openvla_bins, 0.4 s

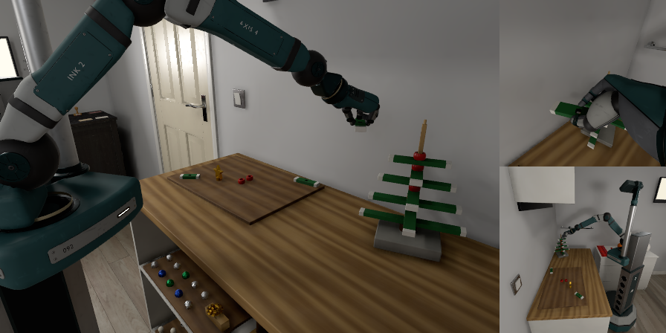R 290 -117 834, 25 47 85, 94 10 -33, 10, tips 15 29 124, 15 64 125, 7 44 64. Base. Camera 1322, -4 -94 -35

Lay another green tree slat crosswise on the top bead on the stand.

190 111 69 129 149 136 0 128 128 128 128 128 128 128 128 128 128 128 128
